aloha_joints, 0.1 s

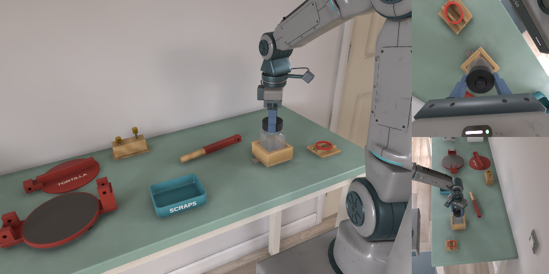R joints 23 1 23 118 0 61 -52, 432 1 118, 1 0 -100, -79 61 0, 58. Torso joints 428. Camera -192 439 494, 83 -30 -48, -38 -92 -8
[0.393, 0.025, 0.398, 2.053, -0.006, 1.061, -0.903, 0.53, 0.428]

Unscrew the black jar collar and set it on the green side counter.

[0.387, 0.018, 0.402, 2.060, -0.023, 1.047, -1.401, 0.41, 0.428]
